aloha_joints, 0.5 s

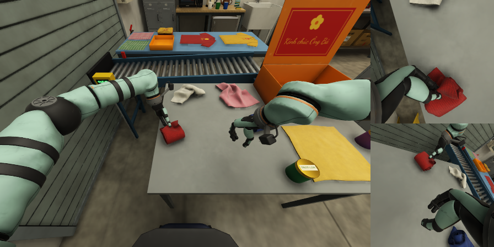R joints 128 82 -115 132 -108 55 -154, 437 -185 110, -22 -14 -97, 79 55 -26, 26, tips 12 20 104, 17 59 105, 3 59 105. L joints 95 38 -83 57 150 -104 103, 561 72 38, -72 -51 -47, -38 -27 88, 0, tips 12 -27 105, 18 -40 105, 4 -41 105. Torso joints 149. Base. Head 0 36. Camera 213 -1 474, 64 0 -77, 0 -100 0
[1.663, 0.658, -1.444, 0.994, 2.627, -1.812, 1.798, 0.00, 0.012, -0.027, 0.105, 0.018, -0.040, 0.105, 0.004, -0.041, 0.105, 2.239, 1.428, -2.005, 2.298, -1.878, 0.968, -2.693, 0.32, 0.012, 0.020, 0.104, 0.017, 0.059, 0.105, 0.003, 0.059, 0.105, 0.149, 0.000, 0.000, 0.000, 0.001, 0.621]

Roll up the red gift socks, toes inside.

[1.663, 0.659, -1.444, 0.993, 2.627, -1.814, 1.798, 0.27, 0.013, -0.023, 0.104, 0.017, -0.059, 0.105, 0.003, -0.057, 0.105, 2.239, 1.428, -2.005, 2.298, -1.877, 0.968, -2.693, 0.32, 0.012, 0.020, 0.105, 0.017, 0.059, 0.105, 0.004, 0.059, 0.105, 0.149, 0.000, 0.000, 0.000, 0.001, 0.621]
